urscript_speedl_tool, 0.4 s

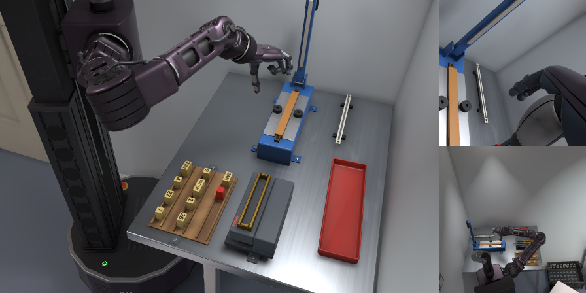R 123 554 823, 30 95 -2, 81 -25 52, 72, tips 13 -4 105, 20 80 106, 5 83 105, -8 34 56, -18 33 50. Base. Camera 778, 0 68 73, 100 0 0

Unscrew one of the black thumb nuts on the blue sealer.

speedl(in_tool([0.015, 0.073, 0.100, 0.23, 0.16, 0.00]), a=5)
rq_move(133)
set_thumb([0.000, 0.030, 0.001])
set_index([0.000, -0.028, 0.001])
set_middle([0.000, -0.034, 0.000])
set_ring([0.000, 0.000, 0.000])
set_little([0.000, 0.000, 0.000])
set_base([0.000, 0.000, 0.000])
